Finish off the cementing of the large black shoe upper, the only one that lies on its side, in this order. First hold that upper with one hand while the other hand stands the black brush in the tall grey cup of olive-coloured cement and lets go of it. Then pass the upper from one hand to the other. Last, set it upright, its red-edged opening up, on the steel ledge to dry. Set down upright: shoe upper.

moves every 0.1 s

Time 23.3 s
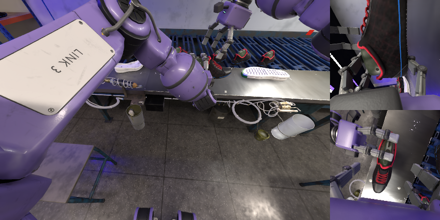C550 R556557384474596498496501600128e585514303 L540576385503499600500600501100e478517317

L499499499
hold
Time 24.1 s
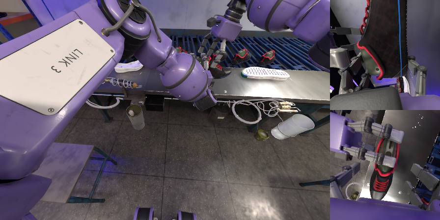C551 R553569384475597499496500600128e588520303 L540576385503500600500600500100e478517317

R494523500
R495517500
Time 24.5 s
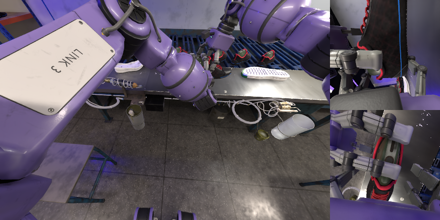C551 R551578384475597499496500600128e589524303 L540576385503500600500600500100e478517317

R497512500
R498507500
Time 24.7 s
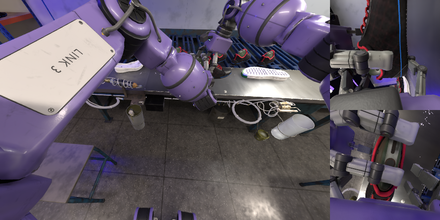C551 R550581384475597499496500600128e589526303 L540576385503500600500600500100e478517317

hold
hold
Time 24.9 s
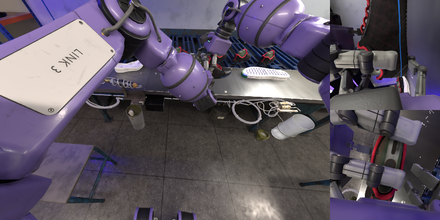C551 R550581384475597499496500600128e589526303 L540576385503500600500600500100e478517317

R500499499500499500460
R500500499500499500460
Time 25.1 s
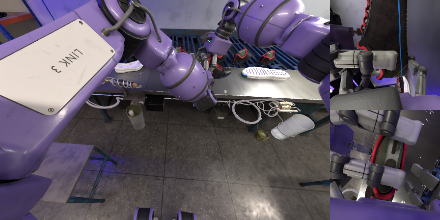C551 R550581384475597499496500600128e589526303 L540576385503500600500600500100e478517317

R500500500500500500460
hold
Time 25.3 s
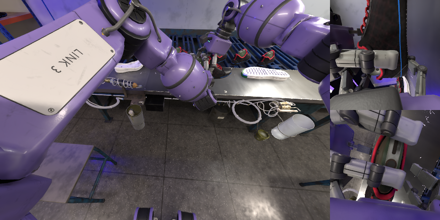C551 R550581384475597499496500600126e589526303 L540576385503500600500600500100e478517317

R500499500500500500460
R500499499500500500460
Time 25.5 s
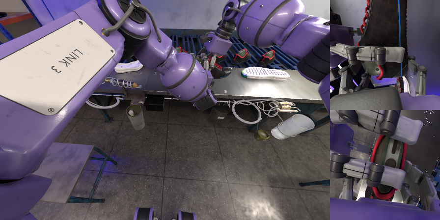C551 R550581384475597499496500600088e588526303 L540576385503500600500600500100e478517317

R499500499500500500460
R500500500500500500460
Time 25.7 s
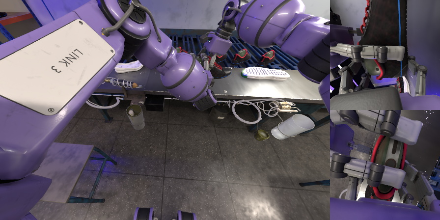C551 R550581384475597500496499600074e589526303 L540576385503500600500600500100e478517317

R499500499500500500460
R499500499500500500490
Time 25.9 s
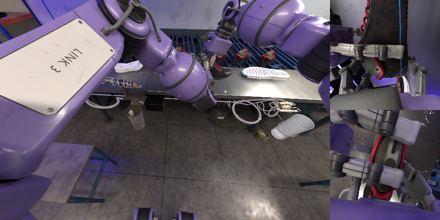C551 R550581384475597500496499600072e589526303 L540576385504500600500600500100e478517317

R500500499500500500490
R500500499500500500490
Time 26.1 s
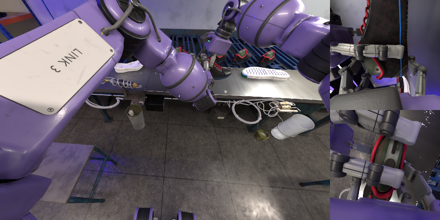C551 R550581384475597500496499600072e589526303 L540576385504500600500600500100e478517317

hold
hold
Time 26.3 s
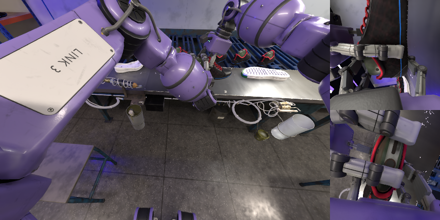C551 R550581384475597500495499600072e589526303 L540576385504500600500600500100e478517317

hold
hold
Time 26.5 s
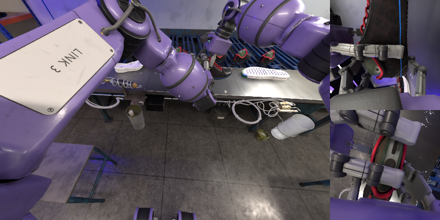C551 R550581384475597500495499600072e589526303 L540576385504500600500600500100e478517317

L500499501501499500514
hold
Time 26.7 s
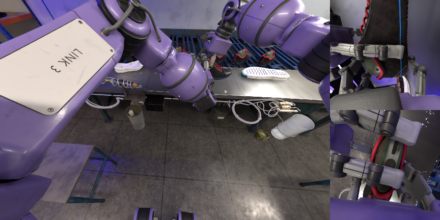C551 R550581384475597500495499600071e589526303 L540576385504500600499600500100e478517317

hold
hold
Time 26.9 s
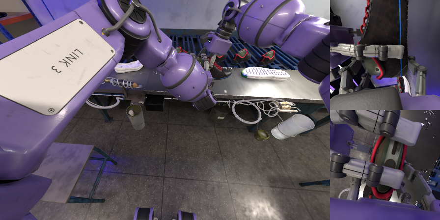C551 R550581384475597500495499600071e589526303 L540576385504500600499600500100e478517317

hold
hold
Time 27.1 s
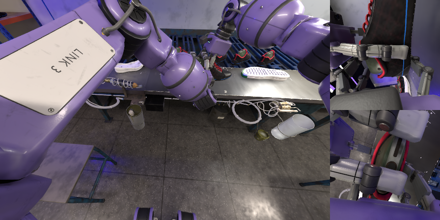C551 R550582384475597499496500600069e589526303 L540575385503499600500600501114e478517317

R500497500500500500460
R499497500500500500490
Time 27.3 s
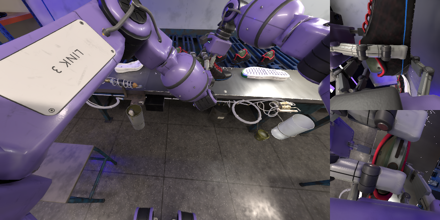C551 R550582384475597499496500600069e589526303 L540576385503499600500600501114e478517317

R499497500500500500490 L499500492
R500497500500500500490e499499501 L499500480e508489496
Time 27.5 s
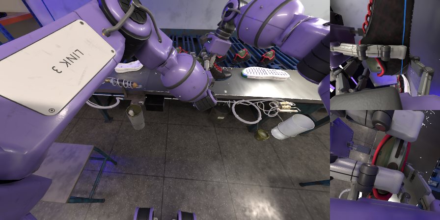C551 R550582384474597499496500600069e589526303 L540576385503499600500600501114e478517317

Re499498501 L499500469e514484494
L500500460500500500500e518482490
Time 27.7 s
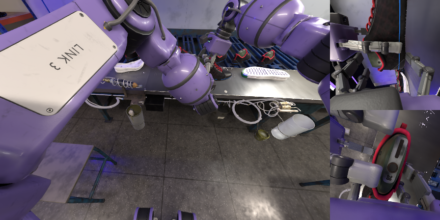C551 R550582384474597499496500600069e588526303 L540576377504499600500600501114e481513315

R500504500 L499497456500500500514e519482489
R500517499500501500500 L498493455e520480487
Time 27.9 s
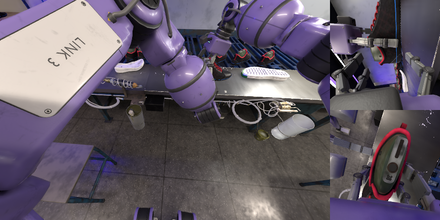C550 R550582384474597499496500600069e588526303 L540575368504499600500600501114e485509313

R500525499 L498490460e521479485
R500526500500501500500 L499488467
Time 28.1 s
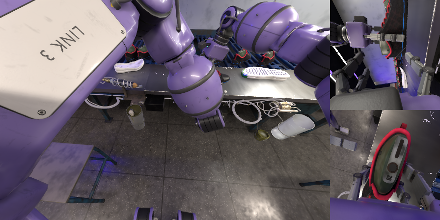C551 R550588384474597499496500600069e589529303 L539573358504499600500600501115e490504309

R500519500500501500500 L499492477
R499508500 L499496490
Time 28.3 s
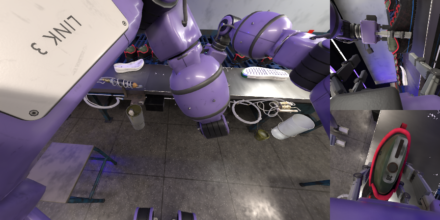C550 R550594384474597499497500600069e589532303 L539571353504499600500600501128e491502308

R500499500 L500499498500499500500
hold
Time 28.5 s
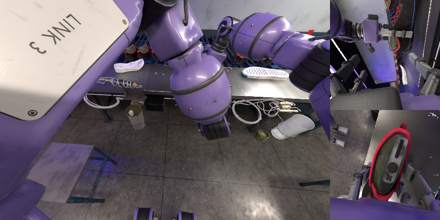C551 R550594384474597499497500600069e589532303 L539571352504499600500600501128e491502308

hold
hold
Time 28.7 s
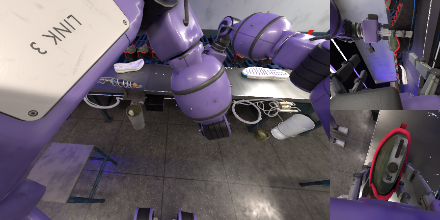C551 R550594384474597499497500600069e589532303 L539571353503499600500600501128e491502308

hold
hold
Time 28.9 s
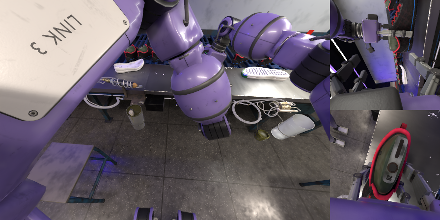C551 R550594384474597499497500600069e589532303 L539571353503499600500600501128e491502308

hold
R500497500
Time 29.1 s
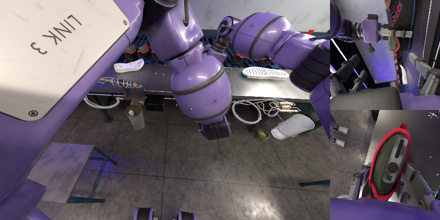C551 R550594384474597499497500600069e589532303 L539571353503499600500600501128e491502308

R500496500
hold
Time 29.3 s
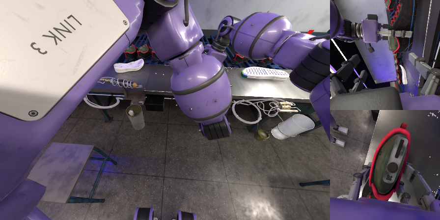C551 R550594384474597499497500600069e589532303 L539571353503499600500600501128e491502308

hold
R500498499
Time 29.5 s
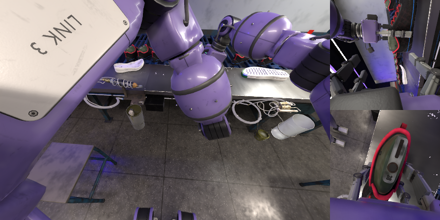C551 R550593384474597499497500600069e589532303 L539571353503499600500600501128e491502308

R500499499
R500503500499500499500
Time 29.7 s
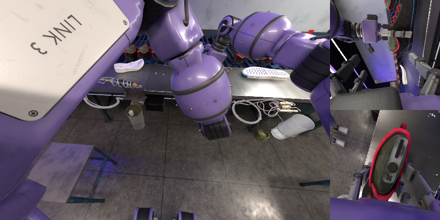C551 R550594384474597499497500600069e589532303 L539571353503499600500600501128e491502308

R500509500499500498500
R500512499499500498500
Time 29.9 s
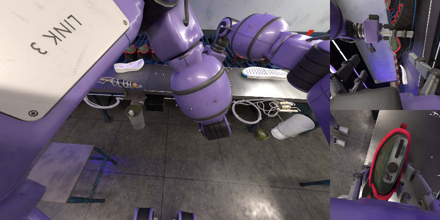C551 R550596384475597498497501600069e588533304 L539571353503499600500600501128e491502308

R501511499499500498540
R501506500500500499540
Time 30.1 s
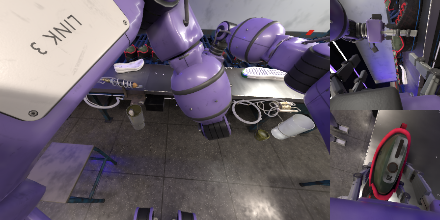C551 R550598384476597498497502600069e587534304 L539571353503499600500600501128e491502308

R500501500500500499540
R501501500499500499540
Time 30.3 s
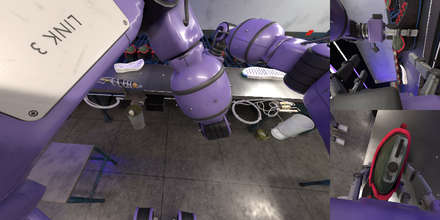C550 R550599384477597498497501600069e587534304 L539571353503499600500600501128e491502308

R500501500499500500540
R500501499500500500540
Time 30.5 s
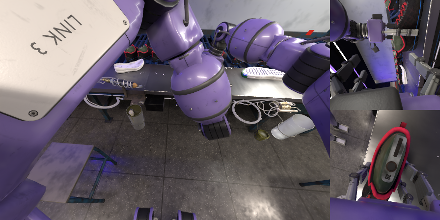C551 R550599384477597497497502600088e587534304 L539571353503499600500600501128e491502308

R500500499500500500540
hold
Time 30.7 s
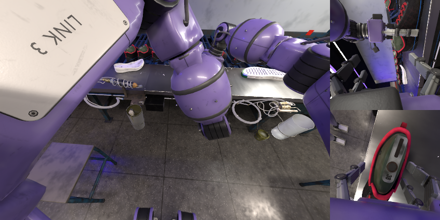C550 R550599384477597498497502600112e587534304 L539571353503499600500600501128e491502308

hold
hold
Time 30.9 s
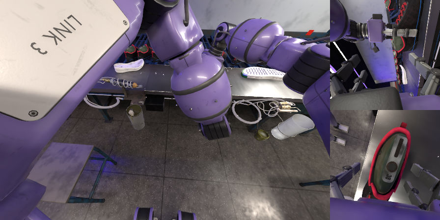C550 R550599384477597497497502600128e587534304 L539571353503499600500600501128e491502308

hold
hold
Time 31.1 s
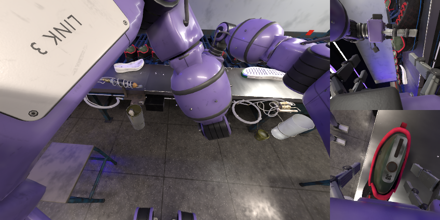C550 R550599384477597497497502600128e587534304 L539571353503499600500600501128e491502308

hold
hold
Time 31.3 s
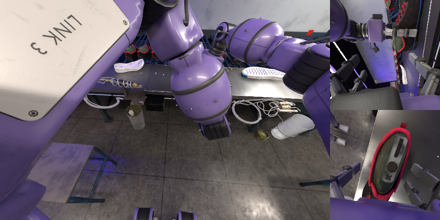C550 R550599384477597497497502600128e587534304 L539571353503499600500600501128e491502308

R500502501
hold
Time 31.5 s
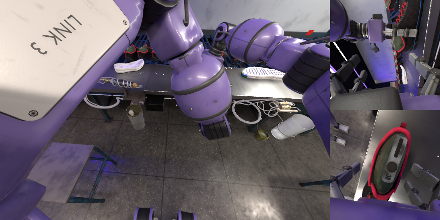C550 R550599384477597497497502600128e587534304 L539571353503499600500600501128e491502308

hold
hold
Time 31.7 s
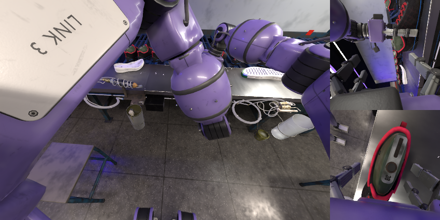C550 R550600384477597497497502600128e587534304 L539571353503499600500600501128e491502308

R503487500
R506474500
